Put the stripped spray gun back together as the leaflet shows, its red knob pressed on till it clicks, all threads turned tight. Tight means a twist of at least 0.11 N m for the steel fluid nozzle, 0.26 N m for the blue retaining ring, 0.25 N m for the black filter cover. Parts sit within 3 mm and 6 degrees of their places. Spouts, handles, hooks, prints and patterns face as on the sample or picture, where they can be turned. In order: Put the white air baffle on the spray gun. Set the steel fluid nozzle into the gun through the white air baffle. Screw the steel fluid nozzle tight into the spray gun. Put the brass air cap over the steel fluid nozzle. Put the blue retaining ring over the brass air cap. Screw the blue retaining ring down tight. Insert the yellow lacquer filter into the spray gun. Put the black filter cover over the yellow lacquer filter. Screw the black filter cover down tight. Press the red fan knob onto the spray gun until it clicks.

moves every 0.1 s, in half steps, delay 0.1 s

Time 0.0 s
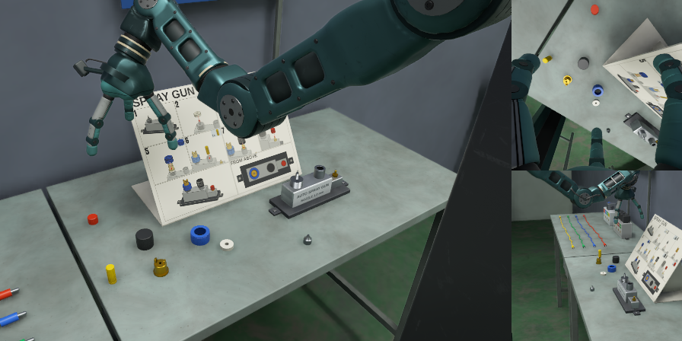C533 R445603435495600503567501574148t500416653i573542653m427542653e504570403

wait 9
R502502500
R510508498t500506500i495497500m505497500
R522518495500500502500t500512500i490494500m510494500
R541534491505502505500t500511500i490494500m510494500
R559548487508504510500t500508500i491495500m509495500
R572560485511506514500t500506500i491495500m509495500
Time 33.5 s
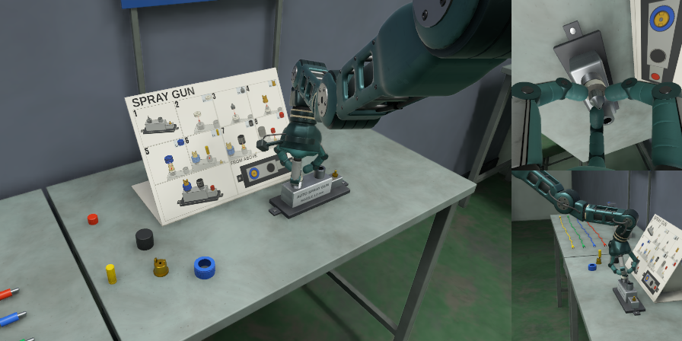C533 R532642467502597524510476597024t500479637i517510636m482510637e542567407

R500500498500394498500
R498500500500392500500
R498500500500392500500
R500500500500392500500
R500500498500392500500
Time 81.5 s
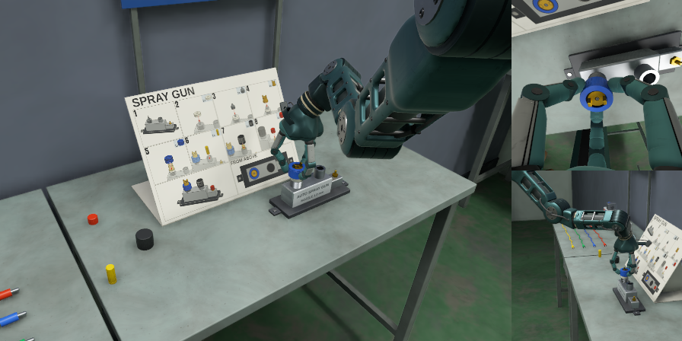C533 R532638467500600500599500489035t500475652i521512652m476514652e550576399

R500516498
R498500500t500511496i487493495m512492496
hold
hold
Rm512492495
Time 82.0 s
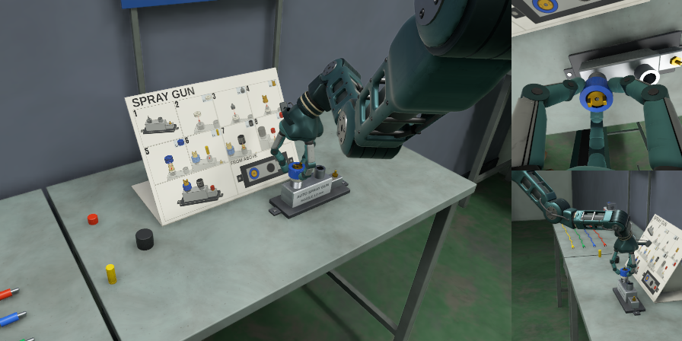C533 R532638467500600500599500489035t500475652i521512652m476514652e550576399

Rm513491495
Rm513491495
R502500498m512491495
R502498498m512492495
Rm512491495
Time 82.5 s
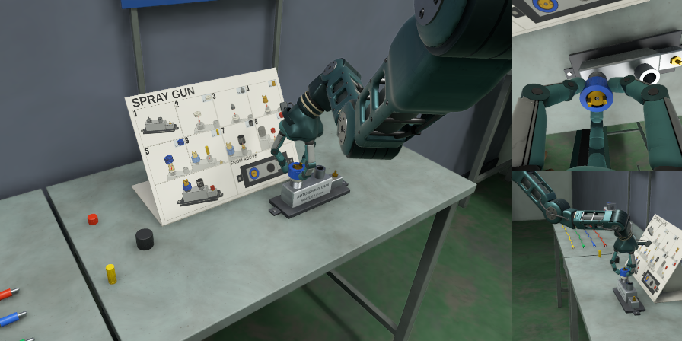C533 R532638467500600500599500489035t500475652i522512652m476514652e550577399

R500496500m512491494
Rm512491494
Rm512491495
Rm512491495
Rm512491495
R500500500503500503500m512491495
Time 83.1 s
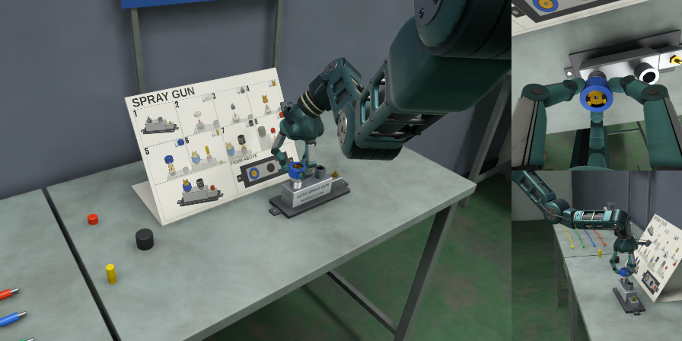C533 R532638467500600500599500489035t500475652i522512652m476514652e550577399

R500500500503500505500m512491495
Rm512491495
Rm512491495
R500504500m512491495
R500508500m512491495
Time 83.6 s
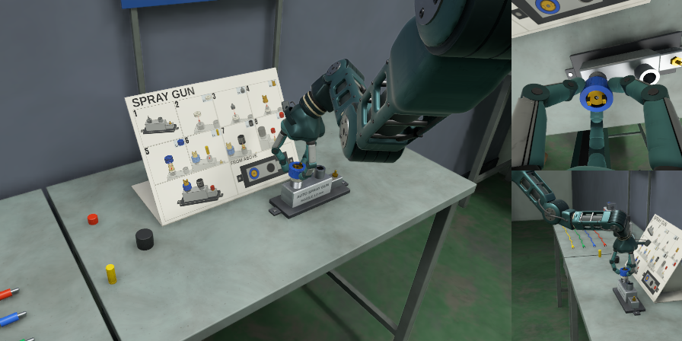C533 R532638467498600501599503489035t500475652i522512652m476514652e551577398

R500510500m512491495
R502510500m512491495
R502510500m512491495
R502510500m512491495
R500510500m512491495
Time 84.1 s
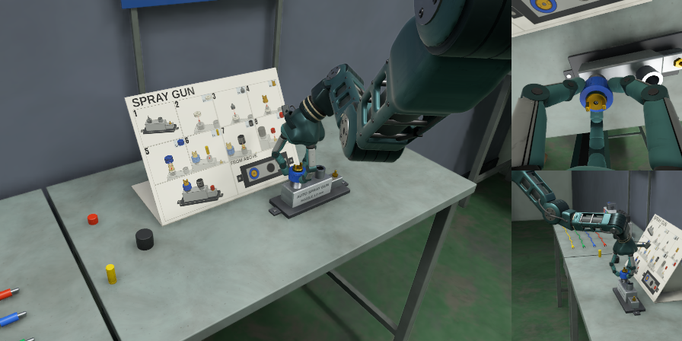C533 R532640467498600501599503489035t500475652i522512652m476514652e551577398

R500510500m512491495
Rm512491495
Rm512491495
Rm512491495
Rm512491495
Rt500508497i491495496m509494496
R500502500500498500500t500502499i497499499m503498499
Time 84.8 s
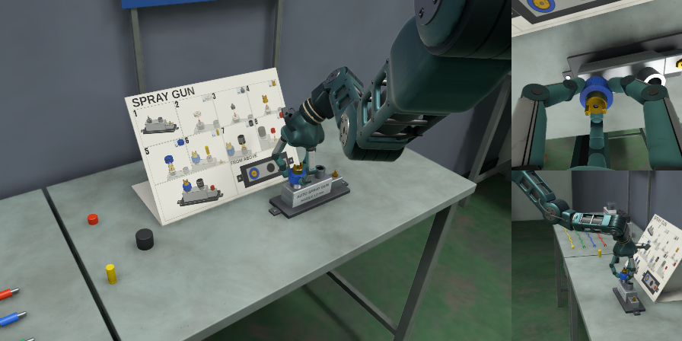C533 R532642467498600501599503489035t500475652i522512652m476514652e551577398

R500502500500496500500t500499500i501500500m499500500
R500502500500496500500t500499500i501501500m499501500
R500500500500498498500t500498500i501501500m498501500
R498500498497502486500t500498500i502501500m498501500
R496498499497506474500t500495500i505503500m496502500
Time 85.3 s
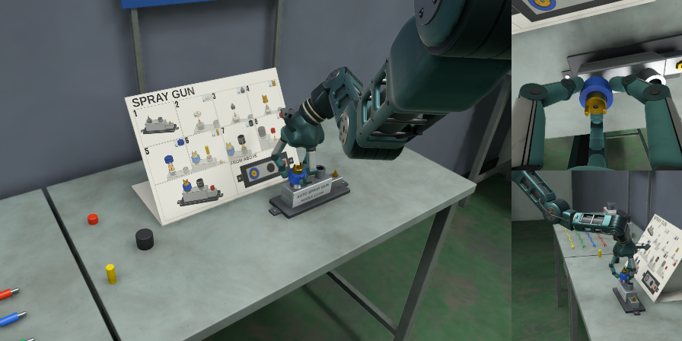C533 R532642467499600501600501491041t500472652i524514652m474515652e551577399

R494496499497504468500m498501500
R494496499498492470500
R495498497498452482500
R499500496498412492500
R503500497500394498500
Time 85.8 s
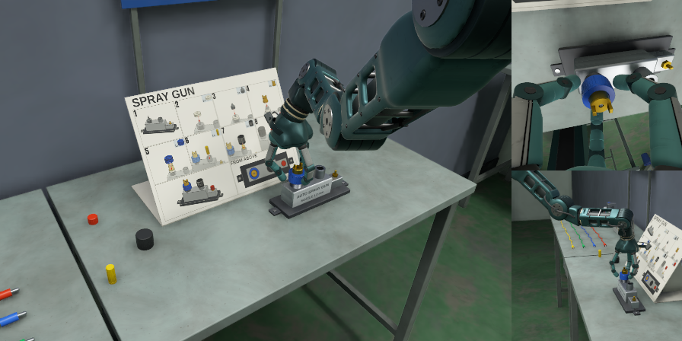C533 R532641466521598502597479511049t500467653i528516652m471517652e544574401

R503500497500390500500
R502498498500390502500
R500498498498390500500
R500498498500390500500
R502500500500390500500
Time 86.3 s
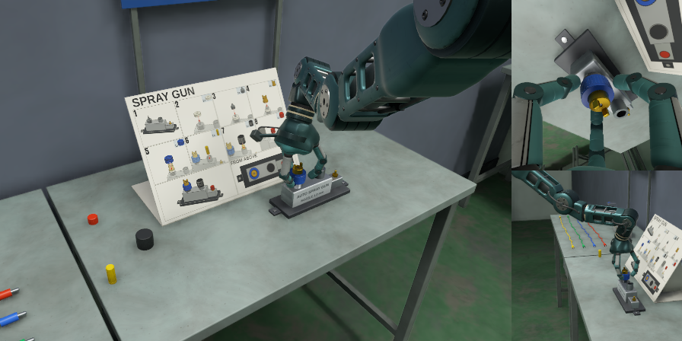C533 R532641466510598519543479588049t500467653i528516652m471517652e543568406

R502502500498390500500
R502500500498390500500
R500498500500390500500
R502500500500390500500
R500500502502390500500
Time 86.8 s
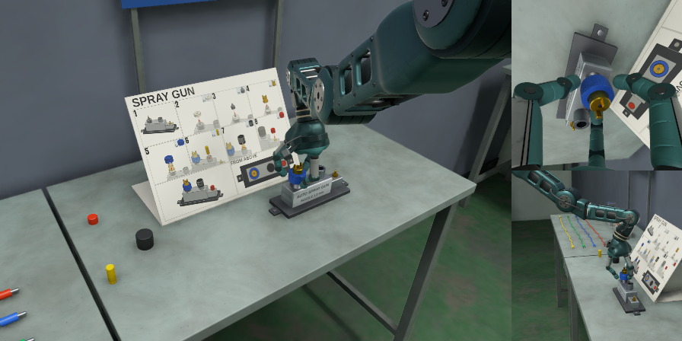C533 R532641466489598518450479584049t500467653i528516652m471517652e540566407

R500500502502390500500
R500500500500390498500
R500500502500390498500
R498500502500390500500
R498500502500390500500
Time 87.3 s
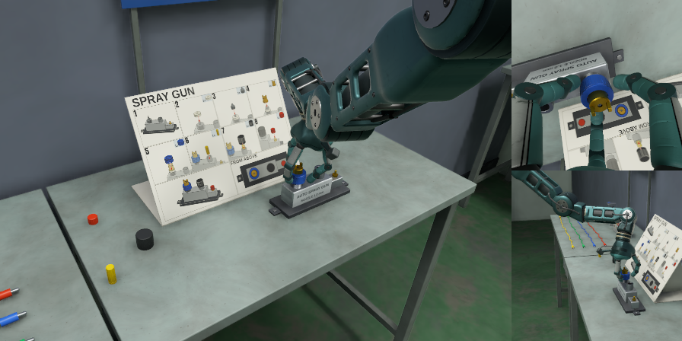C533 R532641466479598501402479503049t500467653i528516652m471517652e539571403

R498500502500390500500
R500500500502390500500
R500500500502392500500
R498500500500392500500
R498500502500390500500
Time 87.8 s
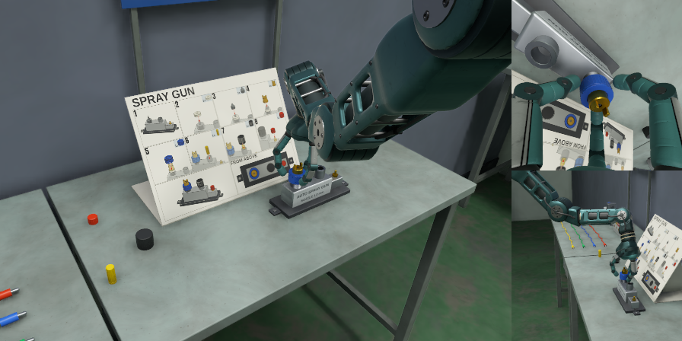C533 R532641466488598483444479420049t500467653i528516652m471517652e540577397

R498500500500400500500
R500500500502440500500
R500500500502478500500
R502500500500496500500
R500500500
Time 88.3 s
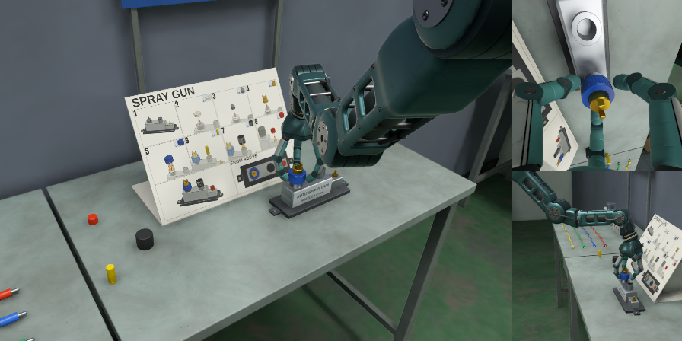C533 R532641467500598480497480402049t500467653i528516652m471517652e542579396

hold
Rt500503500i497498500m502499500
R500500498500502500500t500505500i496498500m504498500
R500500498500508500500t500505500i496498500
R500500498500516500500t500505500i496498500m504498500
R502500500500530500500t500501500i496498500m504498500
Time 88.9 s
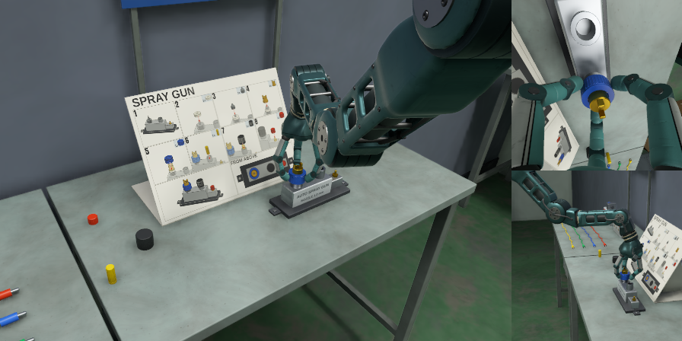C533 R532641467499598479495479402042t500471653i525515652m474515652e542579396

R502500498498562500500i500500499m504498500
R502500498498590500500t500502499i499499499m501500500
R502500498500604500500t500507498i493496498m505497498
R503500497500608500500t500512496i488493496m510494496
R502500498500606500500t500514495i485491494m513492494
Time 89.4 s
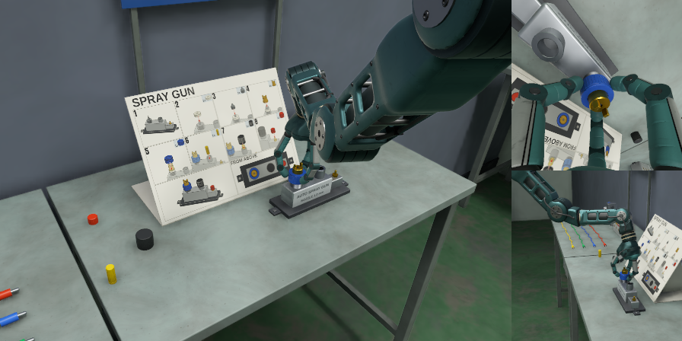C533 R532641466487598483440479423039t500472653i524514652m477513653e541577397

R501500496500606498500i487492494
R499500496500606498500i487492494
R499500496500608500500
R499500496500608500500
R499500496498606500500
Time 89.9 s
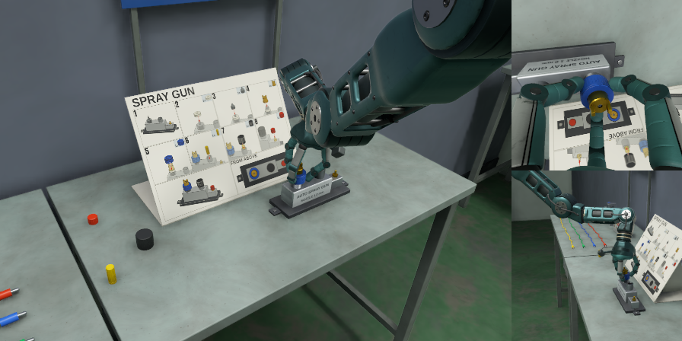C533 R532642466479598502402479506036t500473653i523513652m477513652e539573402

R497500497498606502500
R497500497500606502500
R497498497500606500500
R496498499500606500500
R496500499500606500500
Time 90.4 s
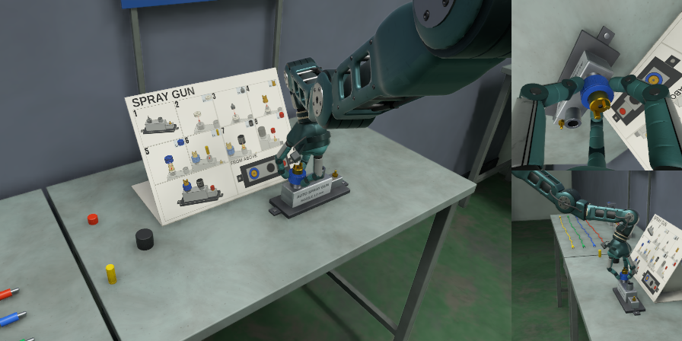C533 R532642466489598518450479584036t500473652i523513652m477513652e540567407

R496500499500606502500
R496500501500608502500
R496500501500608502500i488492495m513491494
R496500501500608500500i488492495m512491494
R496500501500606500500
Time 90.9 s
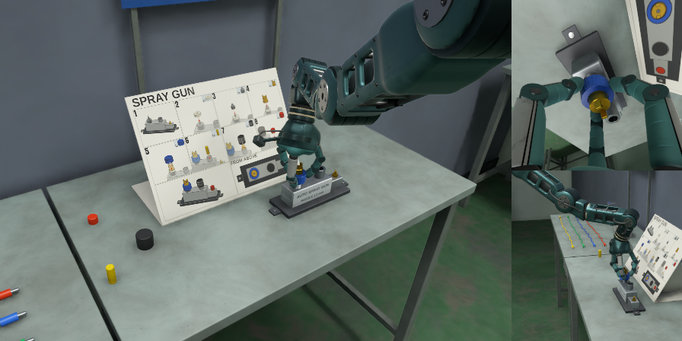C533 R532642466509598519541479589036t500473652i523513652m477513652e542567407

R497500503500606500500i487491494m512491494
R498500502502606502500i487491495m512491494
R498500502502606500500i487491495m512491494
R498500502500606500500i488491495m512491494
R498500502500608500500i487491494m512491494
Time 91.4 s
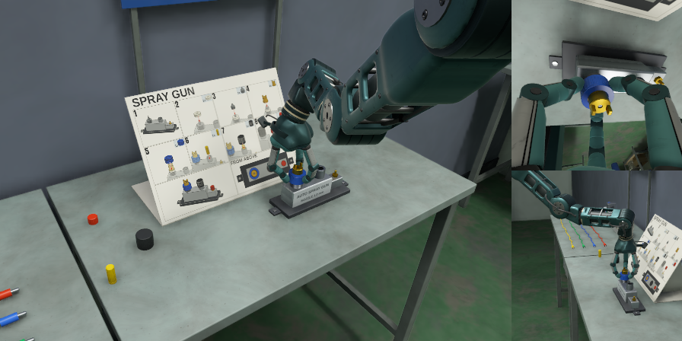C533 R532642466521598504596479517036t500473652i523513652m477513652e544573402

R500500502500608500500i487491494m512491494
R500500502500606500500i487491494m512491494
R500500502502606500500i487491494m512491494
R502500502502606500500i487491494m512491494
R502500502500598500500i487491494m512491494
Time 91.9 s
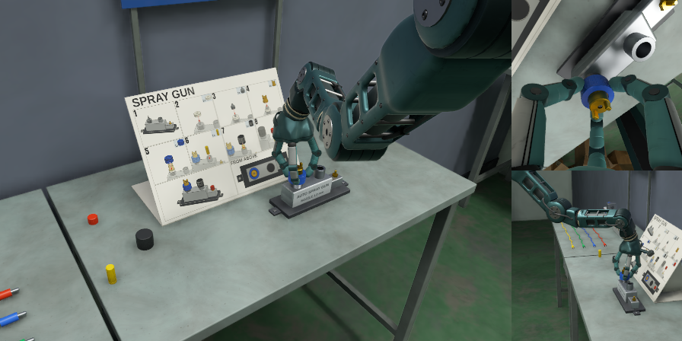C533 R532642466514598485569479430036t500473652i523513652m477513652e544578397

R500500502500560500500i488491494m512491494
Ri488491494m512491494
Ri487491494m512491494
R498498500500500500500i488491494m512491494
Ri488491494m512491494
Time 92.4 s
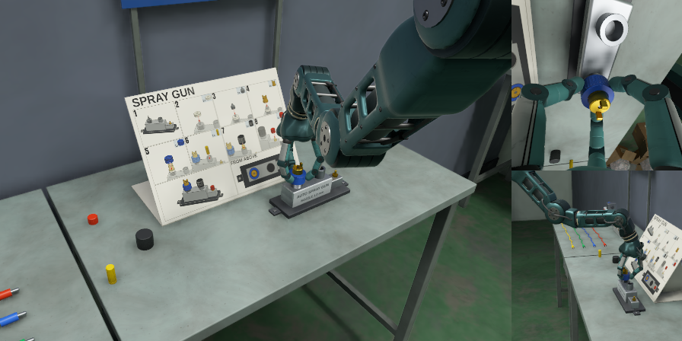C533 R532642466506598481531480407036t500473652i523513652m477513652e543579396

Ri488491494m512491494
Rt500509497i491493496m509493496
R500500500498498500500t500502499i497498499m503498499
R500500500498494500500t500499500i501500500m499500500
R500500500500490500500t500499500m499501500
R498500500500480498500t500498500i501501500m499501500
R498500498500446498500t500498500i502501500m498501500
